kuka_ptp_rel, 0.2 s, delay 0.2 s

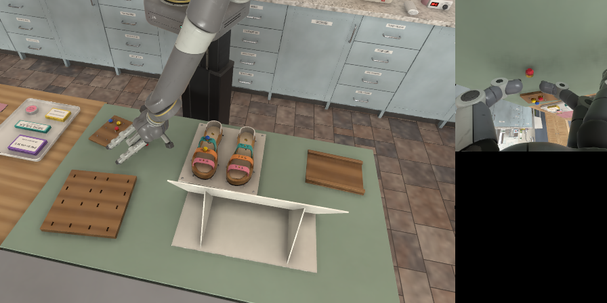R joints -56 68 -27 119 14 22 30, 389 53 35, -6 -47 -88, 97 -25 6, 28, tips 0 -27 158, 30 124 157, 0 24 160, -30 123 159. Torso joints 958. Base. Camera 919 664 847, -59 -30 -75, -51 86 6

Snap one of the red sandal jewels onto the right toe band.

PTP_REL {A1 -0.06, A2 0.97, A3 0.27, A4 -0.81, A5 0.18, A6 0.02, A7 0.39}
GRIP(28.0)
